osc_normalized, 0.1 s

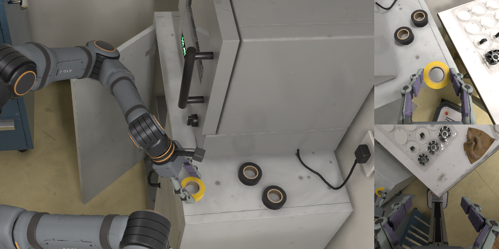R 605 32 1194, 0 0 -100, 0 -100 0, 106. L 496 379 963, 51 22 -83, 40 -92 0, 59. Camera 802 -267 2231, -28 51 -82, 79 60 11

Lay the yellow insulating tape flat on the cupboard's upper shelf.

[-0.001, -0.002, 0.001, 0.000, 0.000, 0.000, -1.00, -0.117, -0.046, -0.055, -0.025, 0.035, 0.083, 0.05]
